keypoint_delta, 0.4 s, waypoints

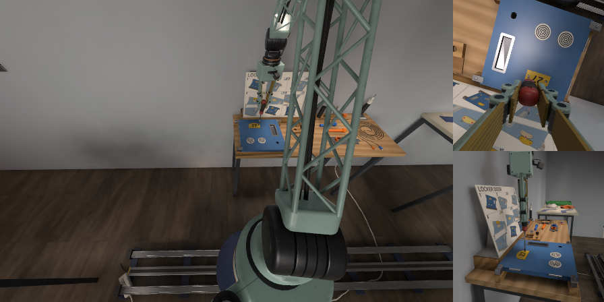R 230 547 834, 1 100 -2, -98 1 -18, 31. Base. Camera 774, 0 77 64, 100 0 0

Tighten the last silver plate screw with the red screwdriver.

R499493498486500517515500491 B500500500
